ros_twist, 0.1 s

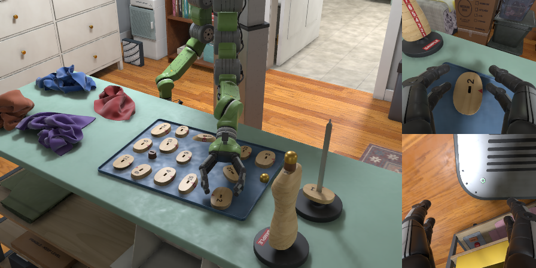R 179 -182 436, 0 0 -100, 0 100 0, 126, tips 18 -74 147, 18 74 147, -18 74 147, -18 -74 147. L 480 790 830, 53 68 -50, 79 -61 0, 67, tips 18 42 147, 18 -41 147, -18 -41 147, -18 41 147. Base. Camera 1034 1639 1627, -43 -74 -52, -86 51 -1

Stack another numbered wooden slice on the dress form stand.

right_twist: {linear: {x: 0.000, y: 0.000, z: 0.000}, angular: {x: 0.00, y: 0.00, z: 0.00}}
right_gripper: {position: 0.126}
right_thumb: {thumb_x: 0.000, thumb_y: 0.000, thumb_z: 0.000}
right_index: {index_x: 0.000, index_y: 0.000, index_z: 0.000}
right_middle: {middle_x: 0.000, middle_y: 0.000, middle_z: 0.000}
right_ring: {ring_x: 0.000, ring_y: 0.000, ring_z: 0.000}
left_twist: {linear: {x: 0.000, y: -0.004, z: -0.035}, angular: {x: 0.00, y: 0.00, z: 0.00}}
left_gripper: {position: 0.068}
left_thumb: {thumb_x: 0.000, thumb_y: 0.000, thumb_z: 0.000}
left_index: {index_x: 0.000, index_y: 0.000, index_z: 0.000}
left_middle: {middle_x: 0.000, middle_y: 0.000, middle_z: 0.000}
left_ring: {ring_x: 0.000, ring_y: 0.000, ring_z: 0.000}
cmd_vel: {linear: {x: 0.000, y: 0.000}, angular: {z: 0.00}}
